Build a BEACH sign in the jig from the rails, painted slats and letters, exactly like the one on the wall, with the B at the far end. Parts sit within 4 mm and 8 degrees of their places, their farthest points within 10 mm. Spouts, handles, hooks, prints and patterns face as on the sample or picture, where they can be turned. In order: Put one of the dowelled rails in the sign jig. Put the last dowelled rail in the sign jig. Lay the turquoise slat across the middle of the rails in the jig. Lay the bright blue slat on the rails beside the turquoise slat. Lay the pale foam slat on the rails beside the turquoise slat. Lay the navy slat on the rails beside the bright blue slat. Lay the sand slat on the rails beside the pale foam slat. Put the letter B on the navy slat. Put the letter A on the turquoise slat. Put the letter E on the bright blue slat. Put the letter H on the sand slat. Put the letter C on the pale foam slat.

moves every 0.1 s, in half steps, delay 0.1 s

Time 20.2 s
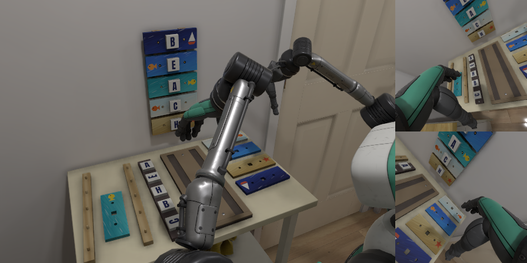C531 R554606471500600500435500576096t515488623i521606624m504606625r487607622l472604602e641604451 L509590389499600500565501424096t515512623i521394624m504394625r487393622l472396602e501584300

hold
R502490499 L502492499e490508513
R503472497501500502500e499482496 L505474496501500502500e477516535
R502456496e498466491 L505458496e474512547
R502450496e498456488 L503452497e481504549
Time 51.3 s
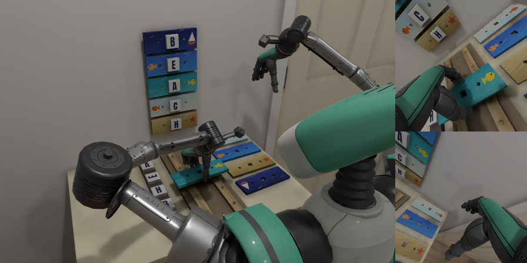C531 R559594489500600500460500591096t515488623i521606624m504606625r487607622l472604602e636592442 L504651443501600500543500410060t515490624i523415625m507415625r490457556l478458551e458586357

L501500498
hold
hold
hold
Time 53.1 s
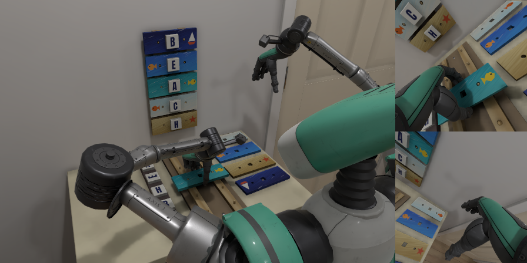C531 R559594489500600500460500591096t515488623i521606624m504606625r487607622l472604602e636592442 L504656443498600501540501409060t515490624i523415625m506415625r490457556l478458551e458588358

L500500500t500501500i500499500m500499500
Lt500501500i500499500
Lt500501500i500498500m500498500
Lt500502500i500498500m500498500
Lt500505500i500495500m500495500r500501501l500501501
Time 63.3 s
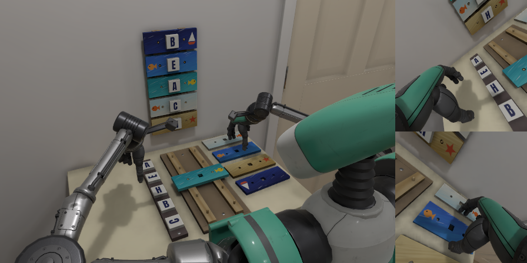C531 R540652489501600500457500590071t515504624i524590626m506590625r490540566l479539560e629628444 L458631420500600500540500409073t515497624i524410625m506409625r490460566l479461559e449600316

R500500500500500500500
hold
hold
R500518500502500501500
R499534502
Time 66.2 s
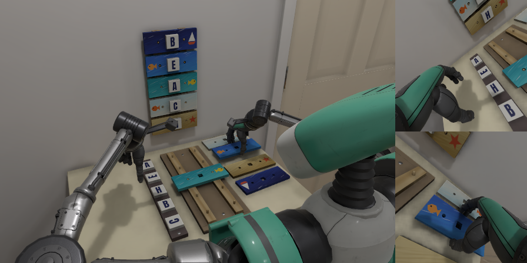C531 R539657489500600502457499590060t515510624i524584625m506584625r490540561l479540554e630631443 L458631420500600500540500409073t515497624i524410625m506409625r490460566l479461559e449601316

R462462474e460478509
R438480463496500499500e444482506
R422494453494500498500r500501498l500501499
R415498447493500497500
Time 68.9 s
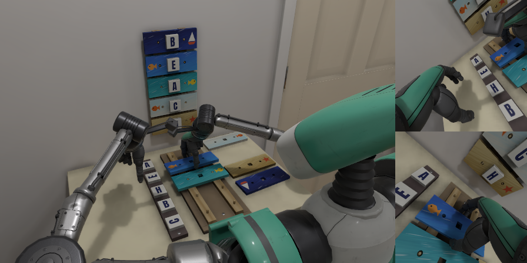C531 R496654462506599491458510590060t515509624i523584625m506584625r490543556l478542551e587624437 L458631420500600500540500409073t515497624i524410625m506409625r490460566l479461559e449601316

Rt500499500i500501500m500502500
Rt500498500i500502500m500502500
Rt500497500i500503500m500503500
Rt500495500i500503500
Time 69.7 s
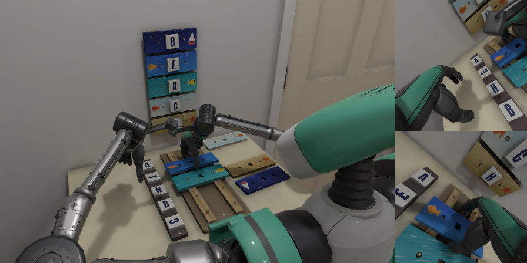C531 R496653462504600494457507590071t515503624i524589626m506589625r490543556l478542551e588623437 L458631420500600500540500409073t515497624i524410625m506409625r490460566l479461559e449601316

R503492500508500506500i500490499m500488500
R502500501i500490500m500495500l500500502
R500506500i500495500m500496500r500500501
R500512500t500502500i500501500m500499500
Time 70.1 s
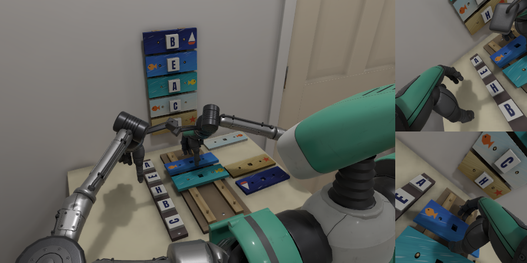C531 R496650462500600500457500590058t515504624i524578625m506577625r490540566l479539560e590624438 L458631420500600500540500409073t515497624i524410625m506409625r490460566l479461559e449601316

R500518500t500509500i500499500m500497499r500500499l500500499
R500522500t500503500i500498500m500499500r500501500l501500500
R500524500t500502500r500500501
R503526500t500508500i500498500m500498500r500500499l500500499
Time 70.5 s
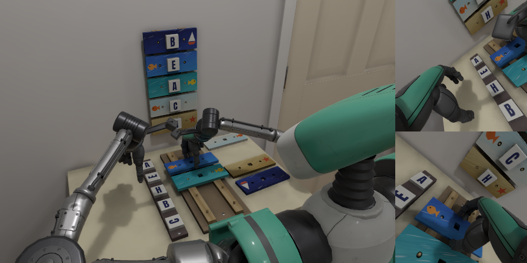C531 R496653462500600500457500590051t515508624i523575625m506574625r490540565l479539559e590625438 L458631420500600500540500409073t515497624i524410625m506409625r490460566l479461559e449601316

R503528500r500500498l500500498
Rt500509500i500497500m500497500r500500497l500500497
Rt500508499i500495500m500497500r500500497
Rt501508499m500497500l500501498
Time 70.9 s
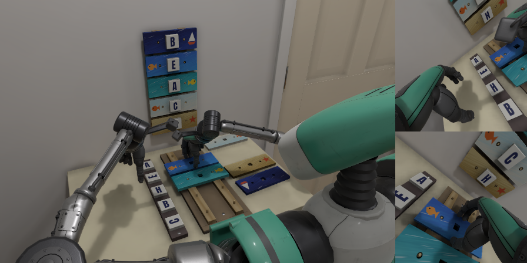C531 R496654462498600502457497590044t515514624i524574625m506573624r490540563l479539557e591626438 L458631419500600500540500409073t515497624i524410625m506409625r490460566l479461559e449601316

Rt501510499i500494500m500494500r500501498l500501498
R500520500t501509499i500495500m500497500
R500506500t500506500i500498501m500502501r500500501l500499501
R502494501497500495500t500502500i500502500m500508501r500499503l501498503
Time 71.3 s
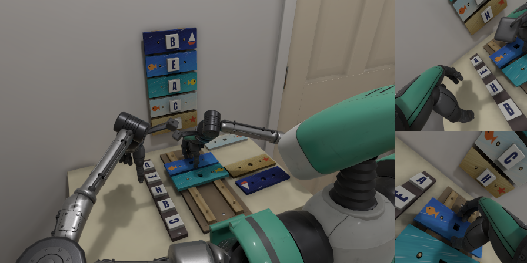C531 R496653462498600502457498590042t515515624i524575625m506568624r490541561l478540555e591626438 L458631419500600500540500409073t515497624i524410625m506409625r490460566l479461559e449601316

R505484507t500501500i500503500m500509501r500498503l500499504
R515480520i500504500r500500502l500500502e509482508
R530486539t500499500r500500502l500500501
R546494560
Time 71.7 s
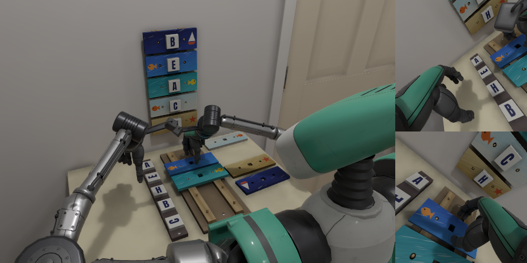C531 R498651465500600501457499591046t515516624i524578625m506577625r490540565l478539559e591624439 L458631420500600500540500409073t515497624i524410625m506409625r490460566l479461559e449601316

R558500578
R564500590
R565500591
R565500591e548494513
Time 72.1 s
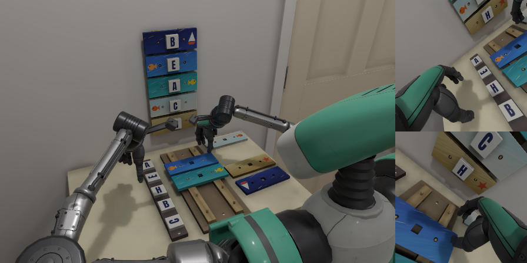C531 R511650482500600500457500590047t515516624i524578625m506578625r490540566l479539559e601624442 L458631420500600500540500409073t515497624i524410625m506409625r490460566l479461559e449601316

R567500590500498500500
R565502588
R558508580
R547518563
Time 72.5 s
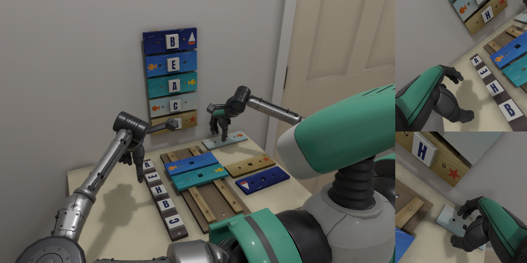C531 R525651500500600500456500590047t515516624i524578625m506578625r490540566l479539559e610623445 L458631420500600500540500409073t515497624i524410625m506409625r490460566l479461559e449601316

R531524541
R515522520
R505512507
hold
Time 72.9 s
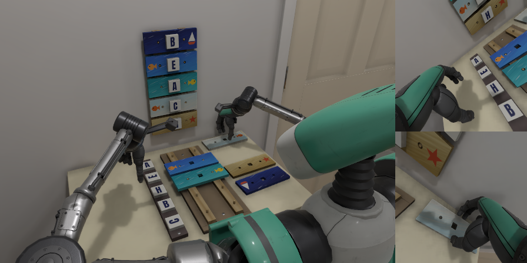C531 R530655508500600500456500590047t515516624i524578625m506578625r490540566l479539559e613625445 L458631420500600500540500409073t515497624i524410625m506409625r490460566l479461559e449601316

hold
R500510500t500503500i500497500m500497500
R502522501t500505500i500495500m500495500
R502526501t500505500i500495500m500495500
R500520500t500504500i500495500m500495500
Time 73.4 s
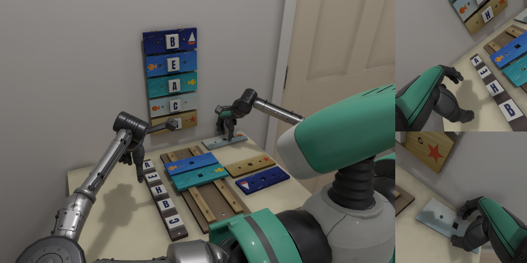C531 R530658508500600500456500590042t515518624i524575625m506575625r490540566l479539559e613626445 L458631420500600500540500409073t515497624i524410625m506409625r490460566l479461559e449601316

R502512494t500504500i500495500m500496500
R506510487
R508512483t500503499m500498499r500501500
R508510483t501511497i499492498m500494498r500501498l500501498
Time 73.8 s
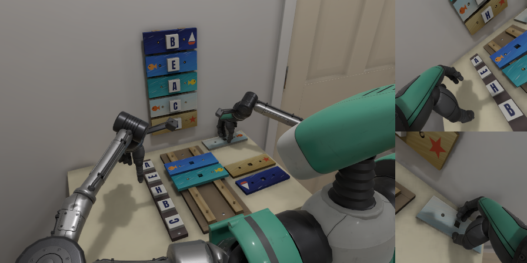C531 R531659508500600501457499590032t515524624i524572626m506570625r490540566l479539559e615628445 L458631419500600500540500409073t515497624i524410625m506409625r490460566l479461559e449601316

R508510486t501518495i499489497m499491497r500500497l501500497
R506506489r500500498l501500498
R503494493t500504500i499497500m500499500l501500500e504490501
R500484497t499490503i500505502m501506502r500500502l500500502
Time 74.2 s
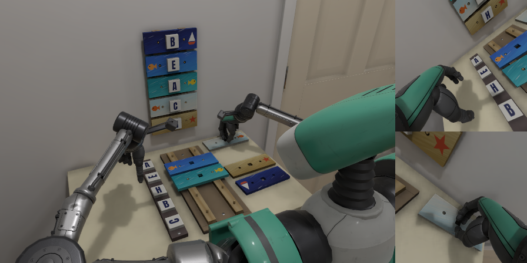C531 R532660505500600501457499590007t516539620i523562623m506561622r490540563l479539557e618629445 L458631420500600500540500409073t515497624i524410625m506409625r490460566l479461559e449601316

R496478505t499478505i501515503m501515503
R495480509t499474503i501519501m500519502r500500502l500500502
R495484509t500476501i500520500m500520501
R497490507t500482500i500516500m500516500
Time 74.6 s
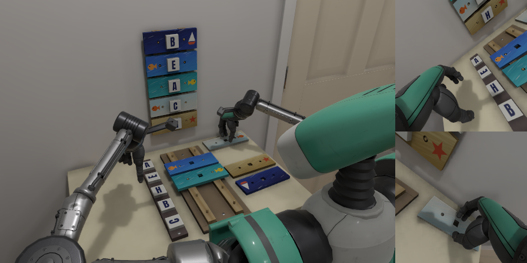C531 R532656506500600500457500590040t515521624i524575626m507575625r491540565l479539559e616626445 L458631420500600500540500409073t515497624i524410625m506409625r490460566l479461559e449601316

Ri500509500
R499498502
hold
hold
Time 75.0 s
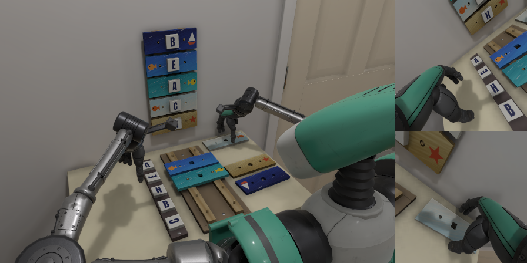C531 R531655507500600500457500590073t515503624i524591625m507591625r491540566l479539559e615625445 L458631420500600500540500409073t515497624i524410625m506409625r490460566l479461559e449601316

hold
R499500504t500506500i500495500m500494500
R497498507t500512500i500489500m500489500
R495498506500502500500t500512500i500488500m500488500
Rt500511500i500489500m500489500
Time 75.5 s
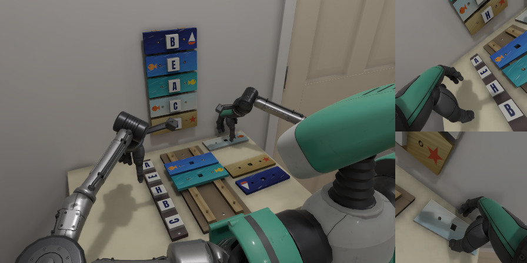C531 R531655508500600500457500590057t515511624i524583626m507583625r491540566l479539559e614625445 L458631420500600500540500409073t515497624i524410625m506409625r490460566l479461559e449601316

R500500500t500502500i500499500m500498500
Rt500509499i499496499m500496499r500500498l500500498
Rt500501500i500497500m500497500r499500500l500500501
Rt500502500i500497500m500497500l500500501
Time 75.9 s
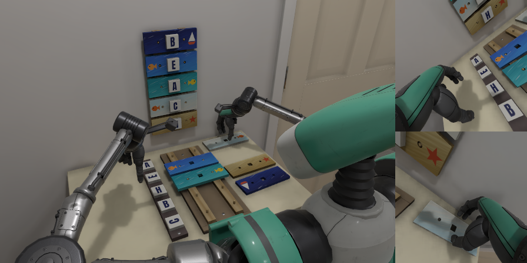C531 R530655508500600500457500590041t515520624i523576625m507576625r490540565l479539558e613625445 L458631420500600500540500409073t515497624i524410625m506409625r490460566l479461559e449601316

Rt501510498i500494499m500494499r500500499l500500499
R500506500t499500500i500499500m499500500r500500501l501500500
R502518501t500498500i500501500m500501500r500500501
R503526500l500500501
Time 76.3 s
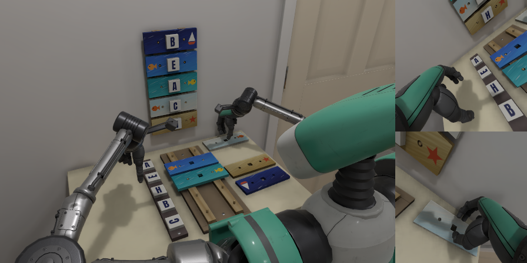C531 R530656508500600500457500590034t515523624i523572625m506572625r490540565l479539559e614625445 L458631420500600500540500409073t515497624i524410625m506409625r490460566l479461559e449601316

R503524500
R501516496502498501500
R504510488
R507510485t500499501
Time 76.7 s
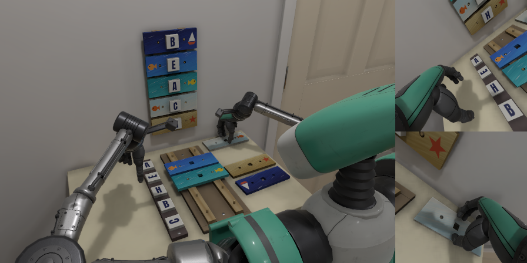C531 R531659508500600501457499590037t515521624i523574625m506574625r490540566l478539560e615627444 L458631420500600500540500409073t515497624i524410625m506409625r490460566l479461559e449600316

R506508487
R505502491t500490502i500504501m500505501
R502492494t500489501i500505501
R501484498t500494500i500506501m500506501
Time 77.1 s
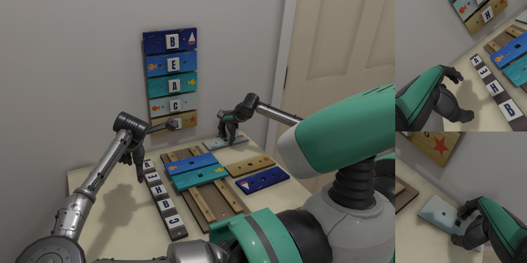C531 R532659505500600501457499590044t515517625i524576626m506576625r490540566l478539560e617628445 L458631420500600500540500409073t515497624i524410625m506409625r490460566l479461559e449601316

R497480503t500493499i500509500m500509500
R496482505t500489499i500512499m500512499
R497486503
R500492503t500494500m500505500
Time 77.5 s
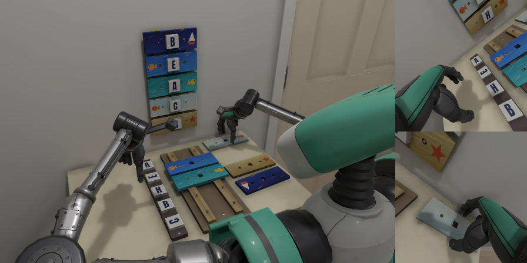C531 R531656506500600501457499590067t515506624i524588626m507588625r490540566l478539560e616626445 L458631420500600500540500409073t515497624i524410625m506409625r490460566l479461559e449601316

hold
R500502500
R500502500
hold
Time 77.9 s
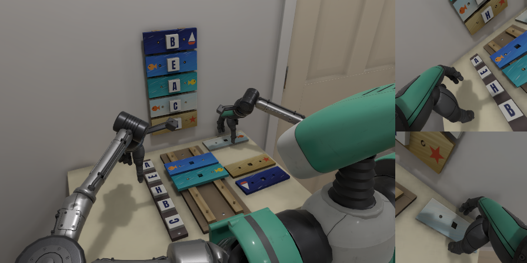C531 R531656506500600501457499590073t515503624i524591625m507591625r490540566l478539560e616626445 L458631420500600500540500409073t515497624i524410625m506409625r490460566l479461559e449601316

hold
R498498506t500506500i500493500m500495500
R496498512501502498500t500511500i500488500m500489500
R495498509t500512500i500487500m500488500
R496498502500500500500t500511500i500493500m500488500
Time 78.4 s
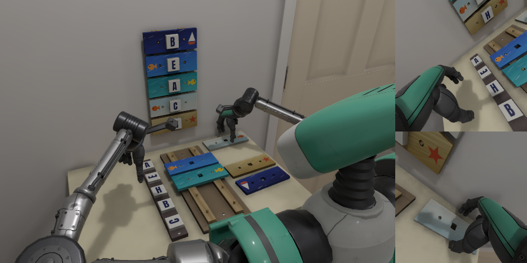C531 R531655508500600501457499590062t515508624i524584625m507586626r490540566l478539560e614626445 L458631420500600500540500409073t515497624i524410625m506409625r490460566l479461559e449601316

R500498500t500503500i500495500m500495500
Rt500502500i500496500m500496500
Rt500503500
Rt500505499m500496499r500500499
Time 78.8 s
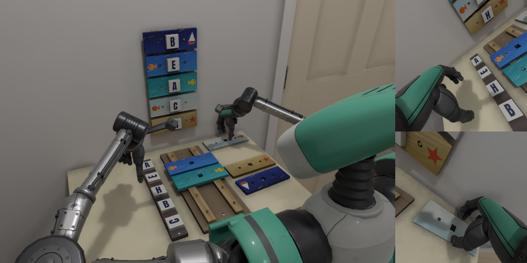C531 R531655508500600501457499590044t515516624i524575625m507575626r490540566l478539560e614625445 L458631420500600500540500409073t515497624i524410625m506409625r490460566l479461559e449601316

R500506500t500502500m500499500r501500500
R500518500m500501500r500501500
R500526500r500500501
R500524500
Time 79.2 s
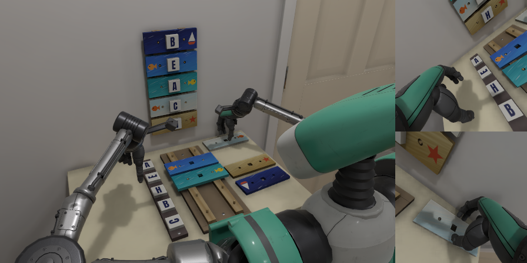C531 R531657508500600501457499590039t515519624i524574625m507573625r490540566l479539560e614626445 L458631420500600500540500409073t515497624i524410625m506409625r490460566l479461559e449601316

R503516497
R506512489
R508510486r500500499
R508510486
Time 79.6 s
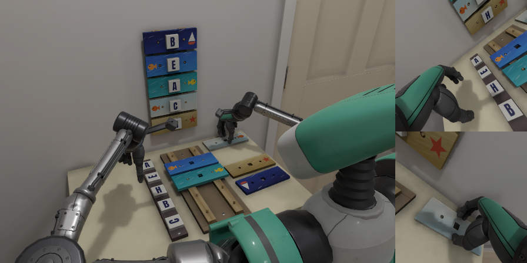C531 R531659507500600501457499590037t515522624i524574625m507575625r490540567l479539560e615628444 L458631419500600500540500409073t515497624i524410625m506409625r490460566l479461559e449600316

R506502489t500492500i500504500m500504500e512496502
R504492495t500495500i500505500
R500484500t500495500i500506500m499506500
R497480503t500492500i500509500m500509500
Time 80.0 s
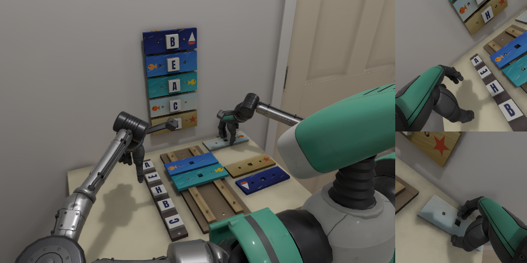C531 R532659505500600501457499590046t515516624i524577625m507578625r490540566l479539560e617627445 L458631420500600500540500409073t515497624i524410625m506409625r490460566l479461559e449600316

R497482503t500487500i500512500m500512500
R497486503
hold
hold
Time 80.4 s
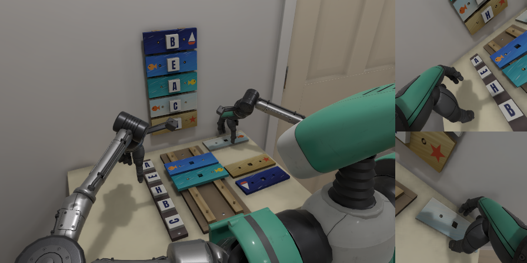C531 R532656506500600501457499590070t515505624i524589625m506590625r490540566l479539560e616626445 L458631420500600500540500409073t515497624i524410625m506409625r490460566l479461559e449600316

R502500501
hold
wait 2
R486506502
R476514501502500501500
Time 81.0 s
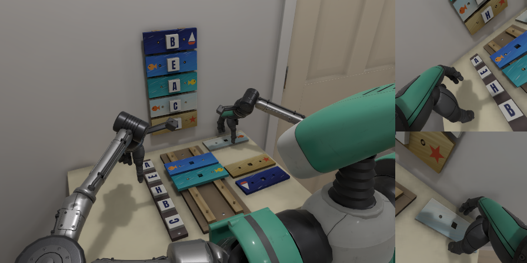C531 R532656506500600501457499590073t515503624i524591625m506591625r490540566l479539560e616625445 L458631420500600500540500409073t515497624i524410625m506409625r490460566l479461559e449600316

R480516499
R493518499
R500520500
R502522501t500504500i500496500m500497500
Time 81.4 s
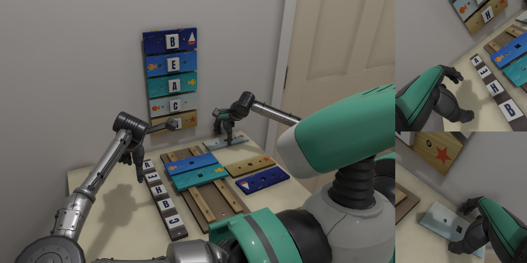C531 R528659506500600502457498590073t515503624i524591625m506591625r490540566l479539560e613627444 L458631420500600500540500409073t515497624i524410625m506409625r490460566l479461559e449600316

R500518503t500506500i500494500m500495500
R500512500t500506500i500494500m500495500
R498506499t500505500i500494500m500495500
Rt500505500i500494500m500495500
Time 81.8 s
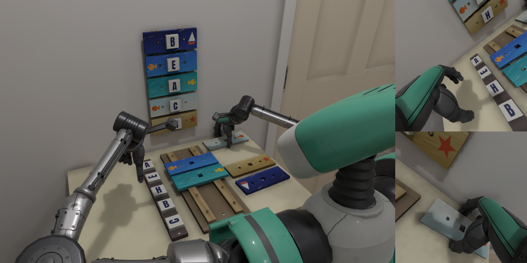C531 R528662507500600502457498590065t515506624i524585625m506586625r490540566l479539560e613628444 L458631420500600500540500409073t515497624i524410625m506409625r490460566l479461559e449600316

Rt501500500i500500501m500495500
Rt501502500i500499500m500499500
Rt501511500i500495500m500497500r500500499l500500499
Rt502520499i499491499m500493499r500500497l501500497
R501504498t502525498i499489499m500490498
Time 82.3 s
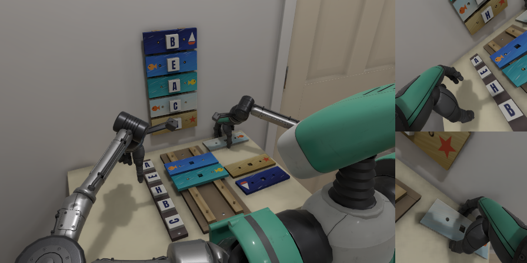C531 R528662507500600502457498590062t514507624i524583625m506584625r490540565l478539559e613628444 L458631420500600500540500409073t515497624i524410625m506409625r490460566l479461559e449600316

R503494497r500500497l501501497
R504478495t502525497i499488499m500489498r500500497
R501454496500498500500r500500497l500500498
R498438496500496500500r500500497l500500498
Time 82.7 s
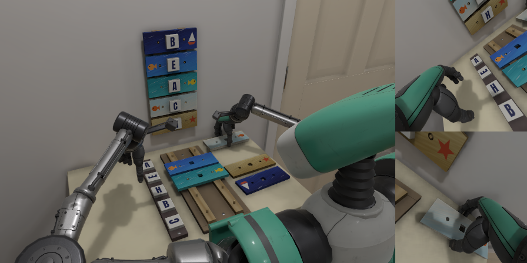C531 R528659506500600501457499590060t515508624i524583625m507583625r490540561l479540555e613628444 L458631420500600500540500409073t515497624i524410625m506409625r490460566l479461559e449600316

R496446492502488501500
R497466485502480501500t501524497r500501497l500501498
R498484478502472501500 L500500500
R494494472500466500500e522500502
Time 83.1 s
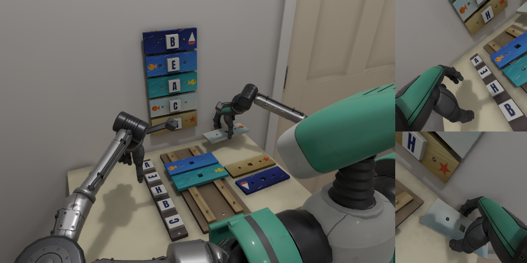C531 R528650504499600502448498585060t515508624i524583625m507583625r490540558l479540553e614624445 L458631420500600500540500409073t515497624i524410625m506409625r490460566l479461559e449600316

R494500467501462498500r499501499l500501498
R494498467503462500500
R495498465502462501500
R496500466502462501500r500502499
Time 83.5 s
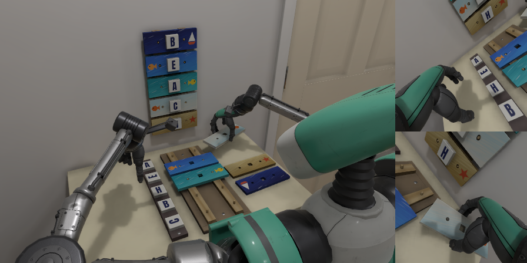C531 R526650497499600504427497568060t514508624i524583625m507583625r490541557l478542551e618625445 L458631420500600500540500409073t515497624i524410625m506409625r490460566l479461559e449601316

R495500465500460500500
R496500466500460500500
R494498467502462501500
R494500467502462501500
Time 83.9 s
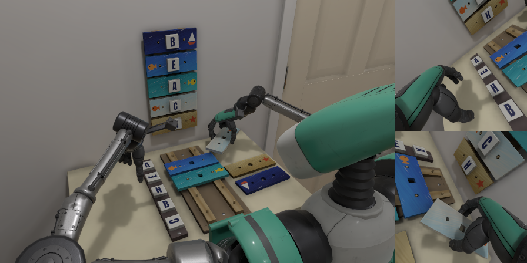C531 R525650490498600504410496544060t514508624i524583625m507583625r490543556l478542551e621627445 L458631420500600500540500409073t515497624i524410625m506409625r490460566l479461559e449601316

R495498465501462498500
R495498465501462498500
R495500465501462498500
R496500466500462500500
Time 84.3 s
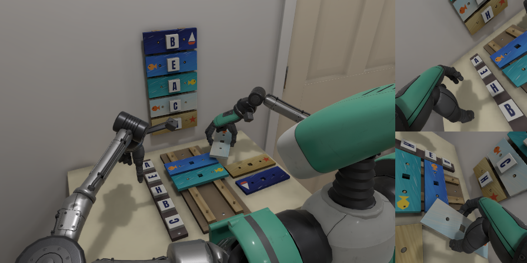C531 R524650482497600505402497517060t514508624i524583625m507583625r490543556l478542551e621628445 L458631420500600500540500409073t515497624i524410625m506409625r490460566l479461559e449601316

R495498468500462500500e494498501
R495498468503460500500e492496501
R494500467503460500500
R493498464501462498500
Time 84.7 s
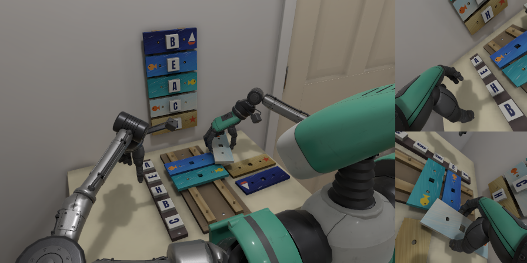C531 R523650476496600506401497488060t514508624i524583625m507583625r490543556l478542551e619629445 L458631420500600500540500409073t515497624i524410625m506409625r490460566l479461559e449601316

R495500465501462498500
R496498466501462498500
R496498466501462498500
R494498467503462497500
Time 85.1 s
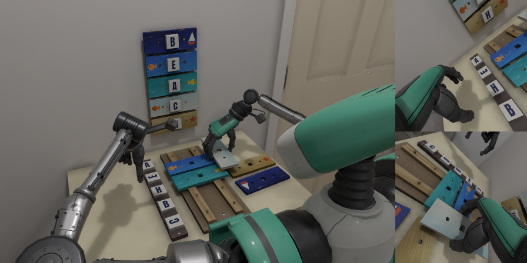C531 R521650468496600506408498461060t514508624i524583625m507583625r490543556l478542551e616629444 L458631420500600500540500409073t515497624i524410625m506409625r490460566l479461559e449601316

R494500467504462498500
R495500465503462500500
R495500465501462498500
R494498467503462497500
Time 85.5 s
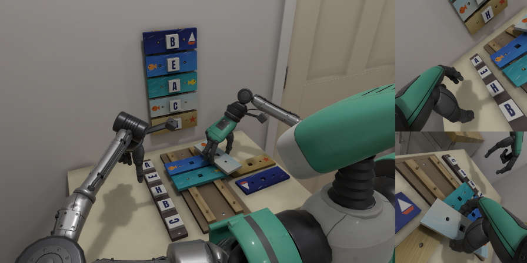C531 R520650461495600507423501437060t514508624i524583625m507583625r490543556l478542551e611628444 L458631420500600500540500409073t515497624i524410625m506409625r490460566l479461559e449601316

R494498467503462497500
R495500465503462497500
R495500465503462497500e473486496
R495498468503462497500e473484496
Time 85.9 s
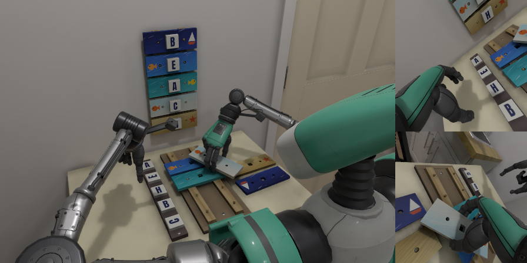C531 R519650454495600507444504418060t514508624i524583625m507583625r490543556l478542551e604627443 L458631420500600500540500409073t515497624i524410625m506409625r490460566l479461559e449601316

R495498465503460497500e474476497
R495500465503462497500e478468498
R494498467503462497500e477464497
R496498466503462497500e475468496
